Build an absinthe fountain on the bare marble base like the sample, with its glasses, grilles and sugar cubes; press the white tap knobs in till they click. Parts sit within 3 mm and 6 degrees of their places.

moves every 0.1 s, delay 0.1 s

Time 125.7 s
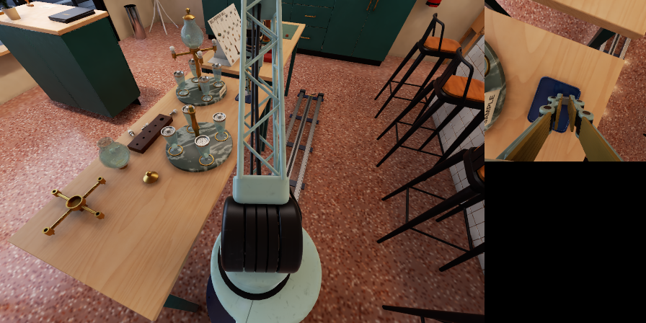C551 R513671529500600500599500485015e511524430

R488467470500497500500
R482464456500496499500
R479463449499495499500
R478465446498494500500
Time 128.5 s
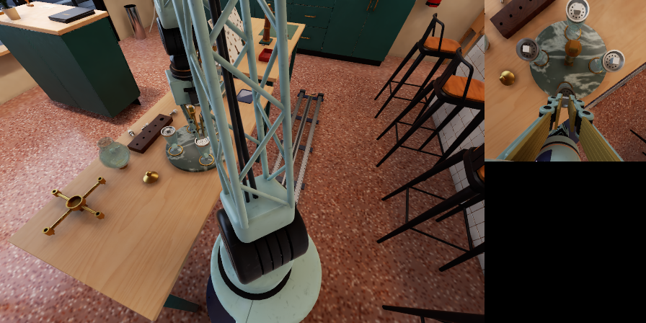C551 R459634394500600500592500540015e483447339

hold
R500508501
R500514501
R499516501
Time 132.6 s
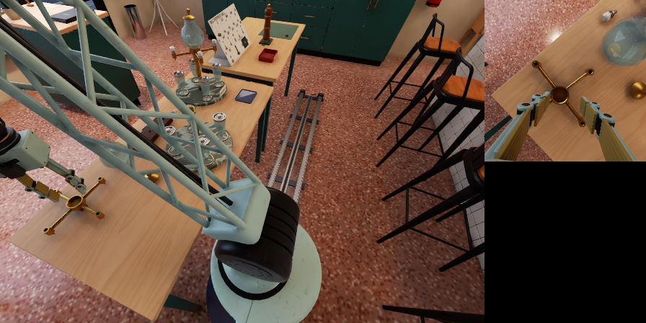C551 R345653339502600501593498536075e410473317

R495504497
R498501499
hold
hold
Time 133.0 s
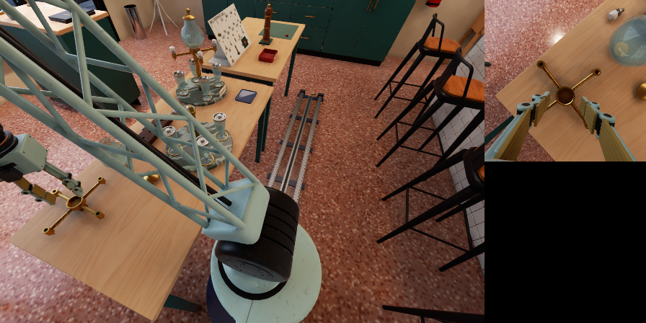C551 R343655338501600500593499536075e408474317

R500510501
R499520501
R499525501
R500521500
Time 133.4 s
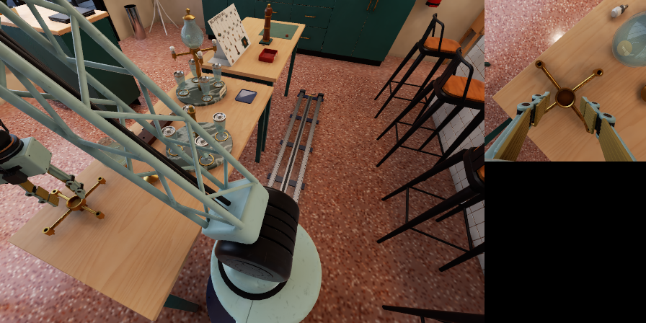C551 R342660338500600500593500536075e406476318

R500515500
R500511500
hold
R500501500
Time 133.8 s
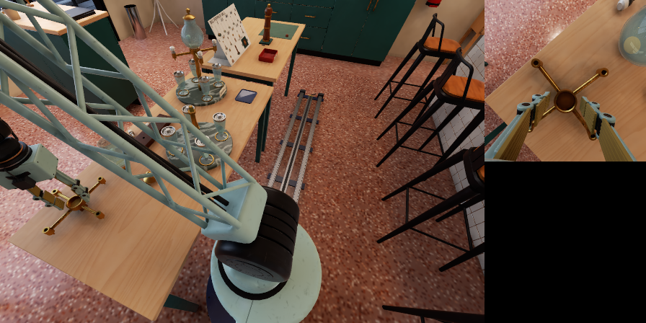C551 R342666338500600500593500536075e401481319

hold
R500500500500499500468
hold
hold
hold
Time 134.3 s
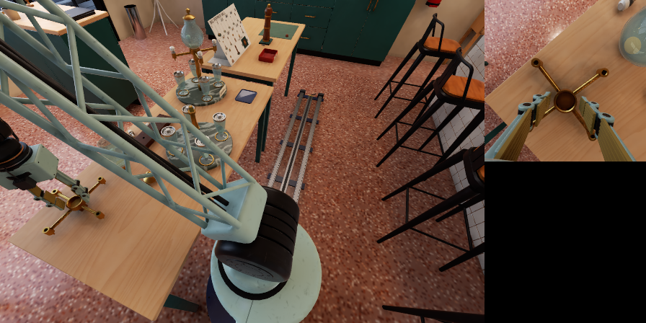C551 R342666338500600500593500537066e401481319

hold
hold
hold
hold
R500490500500501500500
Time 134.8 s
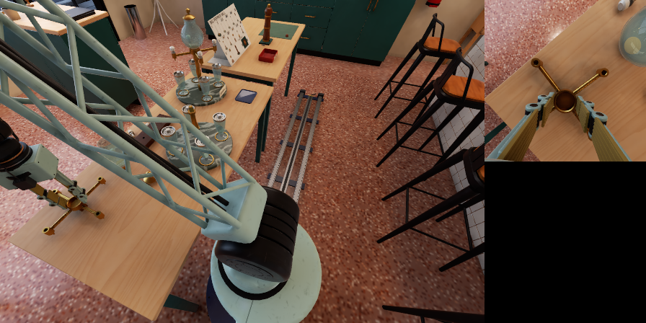C551 R342666338500600500593500537053e401481319

R500477500
R501459501500502500500
R503447502500504501500
R508438504500506500500
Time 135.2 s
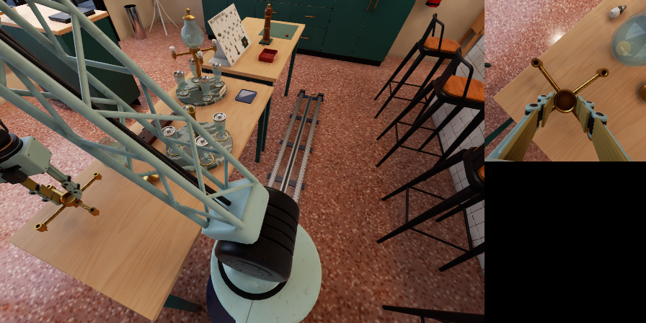C551 R343655338500600500594500535053e407476317

R513435506500506500500
R519437510500507499500
R526441514500508499500
R535449519500509499500
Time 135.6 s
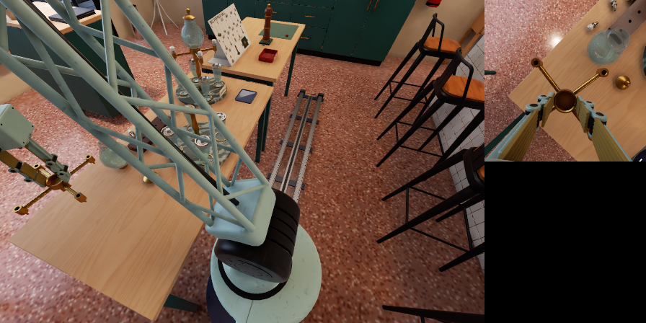C551 R349629341499600500597501526053e425462314

R543458523500509499500
R550469526500509499500
R554478528500509499500
R557486530500510498500
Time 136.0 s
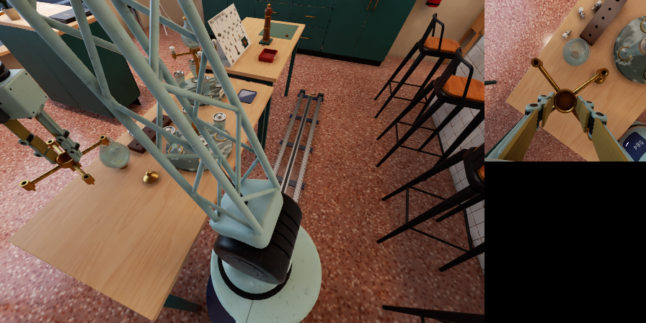C551 R367614351498600500599502513053e445451313

R557490532500510498500
R557493534501510497500
R556494536501510497500
R554493538501510497500
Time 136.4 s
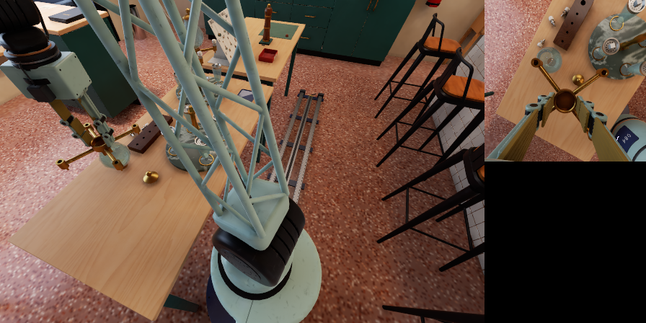C551 R389610364498600499600502499053e461446315

R553493540501510498500
R550493542501510498500
R549493544502510498500
R548493546502509497500
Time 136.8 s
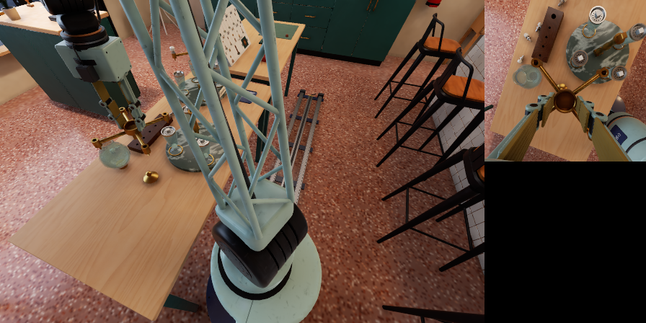C551 R410607380497600498599502485053e473443319

R547493548502509497500
R545493550502508497500
R544493550502508498500
R543494548502507498500
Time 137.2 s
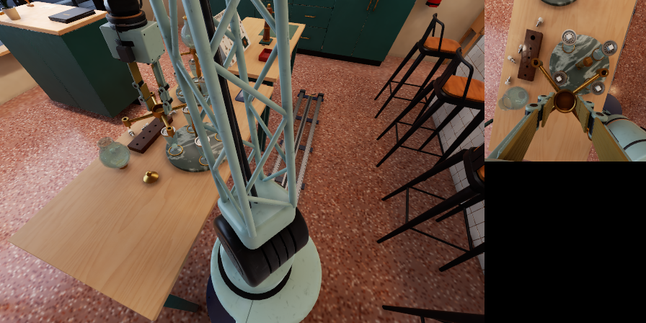C551 R429604400498600499596501473053e480443325

R540495545502506498500
R533497539502504497500
R526500531502503498500
R516504519502502498500
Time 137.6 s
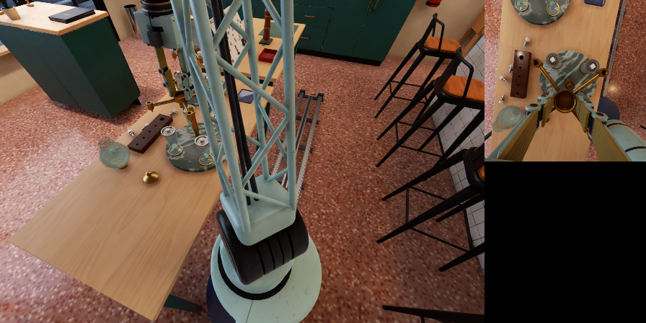C551 R444602416499600499594501466053e485445333

R509507510
R503505504
hold
R499499500500500500500
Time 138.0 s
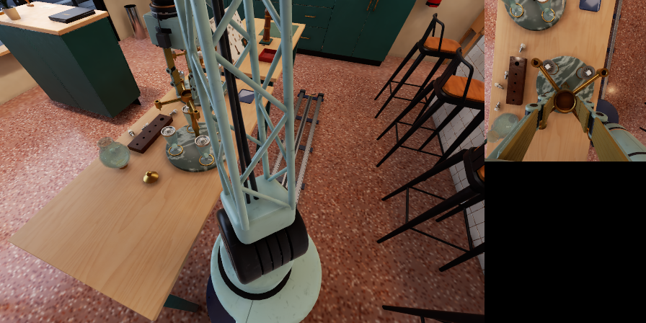C551 R447605420500600500594500465053e485446336

hold
hold
R500501500
R500504501
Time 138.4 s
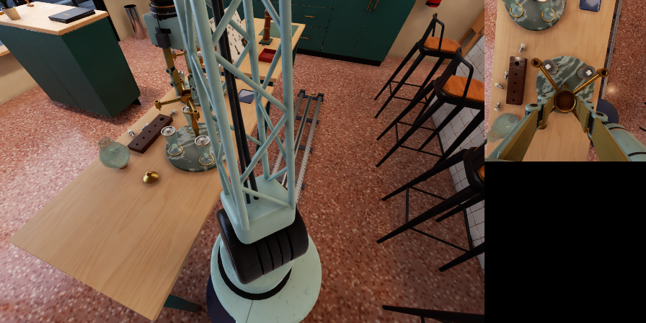C551 R447605420500600500594500465053e485446336

R500505501
R501505500
R501505499
R500505500
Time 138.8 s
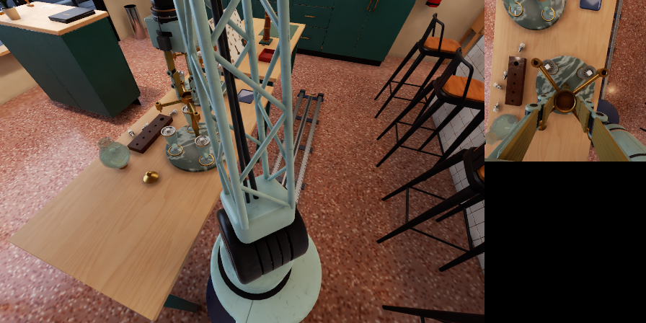C551 R447607421500600500594500465053e484446338

R500505500
R500505500
R500505500
R500504500
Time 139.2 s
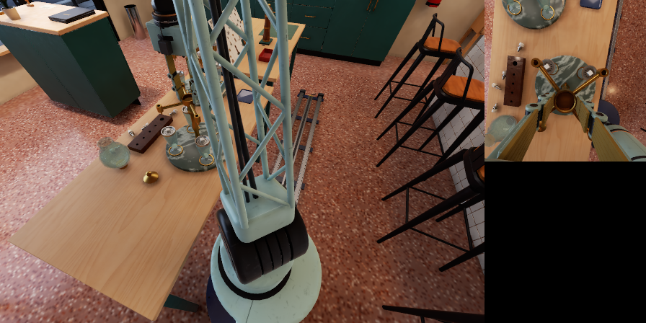C551 R447610421500600500594500465053e484447339

R500504500
R500505500
R500505500
R500503500
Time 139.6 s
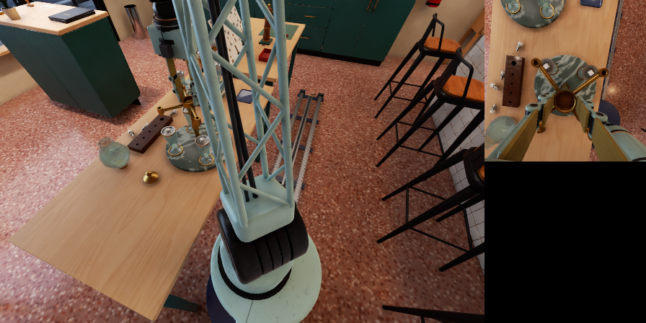C551 R447612420500600500594500465053e483448341

R500501500
hold
hold
R500499500
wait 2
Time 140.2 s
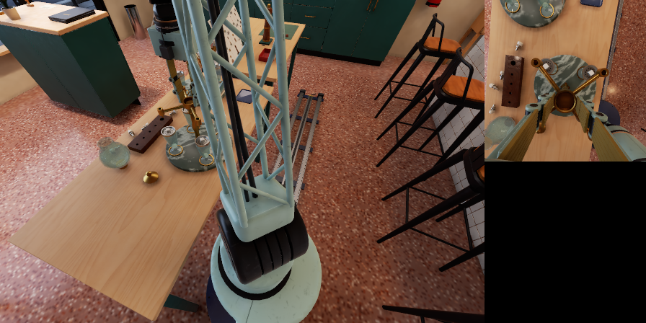C551 R447613420500600500594500465053e483448341

hold
R500500500500500500513
hold
hold
hold
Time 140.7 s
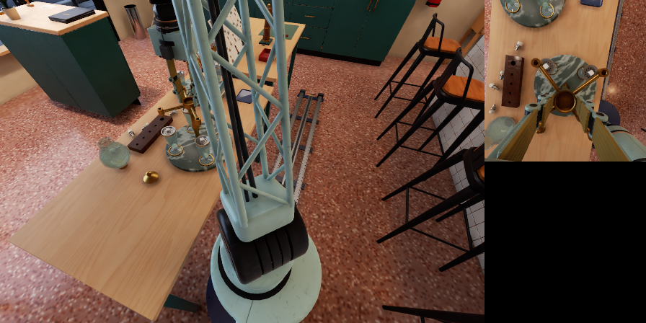C551 R447613420500600500594500465060e483448341

hold
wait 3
R500492500
R497484501500499500473
R487481503499497500500
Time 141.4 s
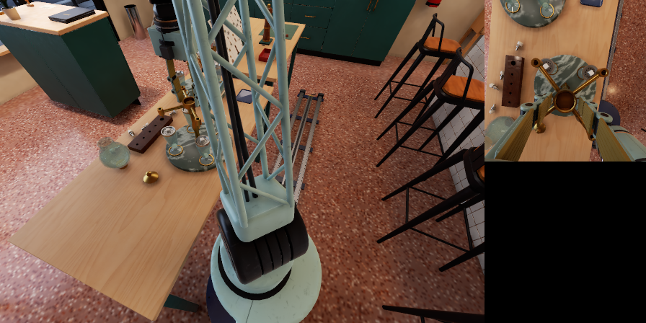C551 R447612420500600500594500465066e483448341

R475485506499495499500
R460491510498492499500
R450495512497489499500
R444499514497486499500
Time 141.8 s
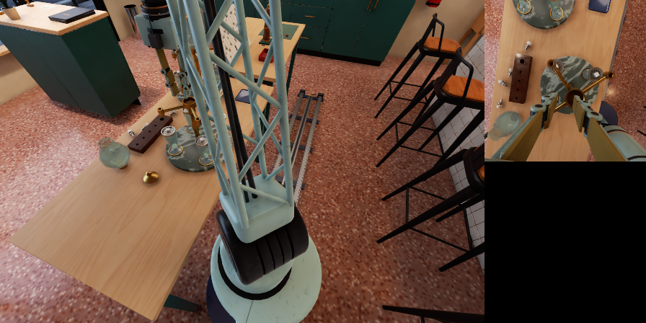C551 R438605423501600499596499471039e479448341

R444502513497485500500
R446507512496484500500
R447515513496483500500
R449523513496482501500
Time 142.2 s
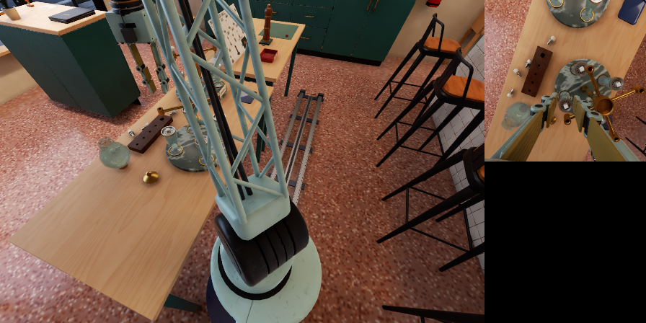C551 R416605428504600494600495492039e465456350

R453526511496482501500
R455530511496482501500
R456534511496482501500
R459536510497482501500
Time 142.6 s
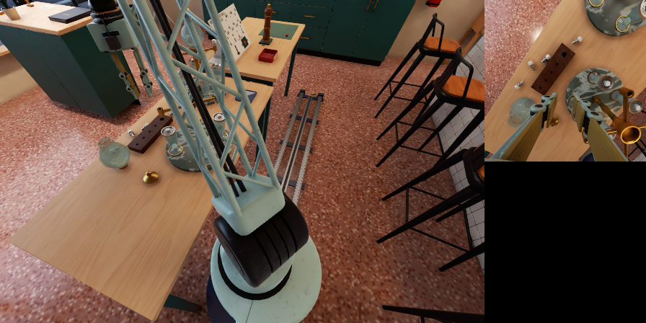C551 R396615433508599489598494518039e449468362

R460538510497482501500
R461539509496482501500
R462541510496483502500
R463543509496484502500
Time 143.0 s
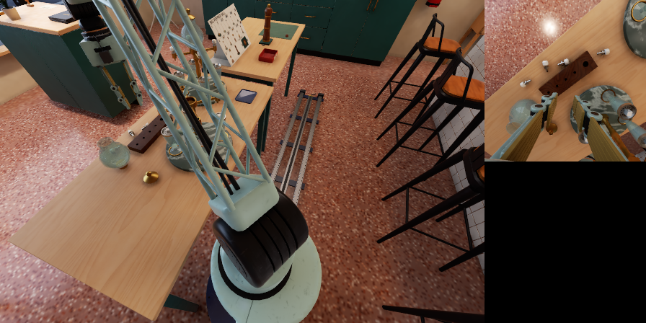C551 R379630437513598485590495542039e433484373

R463544508497485501500
R465543509498486501500
R468540508498488501500
R474533507499491502500
